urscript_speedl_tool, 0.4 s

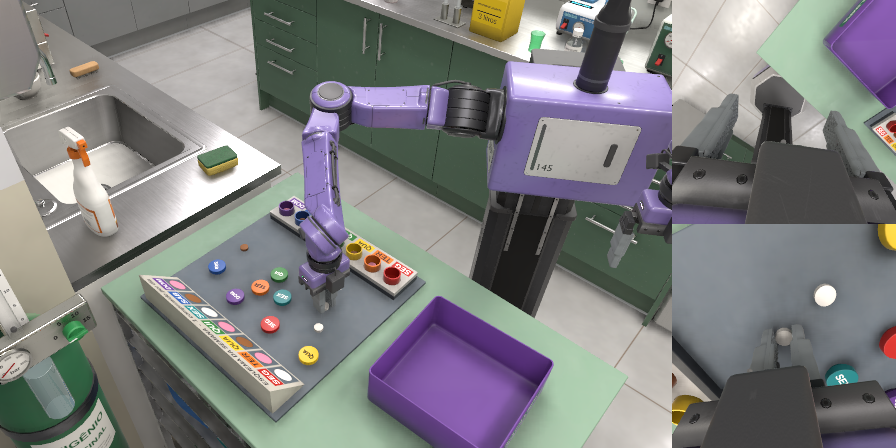R -13 930 781, 0 100 1, -78 0 -62, 18. L 501 639 627, 0 100 0, -98 0 17, 94. Base. Camera 1845, 1 67 74, 100 -1 0

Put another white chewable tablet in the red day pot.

speedl(in_tool([0.002, -0.007, -0.059, 0.00, 0.00, 0.00]), a=5) # right
rq_move(215) # right
speedl(in_tool([0.000, 0.000, 0.000, 0.00, 0.00, 0.00]), a=5) # left
rq_move(0) # left
set_base([0.000, 0.000, 0.000])
